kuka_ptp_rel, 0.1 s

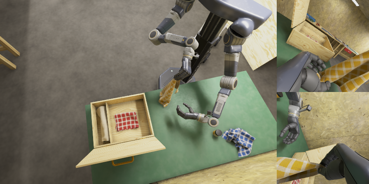R joints -4 61 -69 102 5 -80 10, 486 143 1182, 72 -11 -68, 38 89 26, 0, tips 13 38 125, 17 49 125, 3 49 126, -13 47 122, -27 49 110. L joints 52 48 -52 32 116 -89 -30, 522 280 986, -26 -93 -27, -96 27 0, 36, tips 15 -21 124, 21 -72 126, 4 -72 125, -13 -73 122, -28 -74 109. Torso joints 705. Base. Camera 986 322 2060, -25 -29 -92, -75 66 0

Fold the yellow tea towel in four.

R: PTP_REL {A1 -0.22, A2 -0.15, A3 -0.19, A4 -0.04, A5 -0.24, A6 0.04, A7 0.16}
L: PTP_REL {A1 -0.09, A2 0.04, A3 0.06, A4 -0.40, A5 0.00, A6 -0.14, A7 -0.29}
L: GRIP(35.7)
